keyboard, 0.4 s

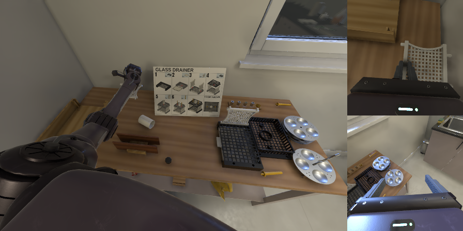R 604 308 20, 61 64 47, 62 -1 -79, 110. L -319 566 642, -50 86 9, 10 -4 99, 11. Base. Head 27 50. Camera 666, 0 77 63, 100 0 0

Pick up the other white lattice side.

L> d1 r69 w2 i6 j1 x11
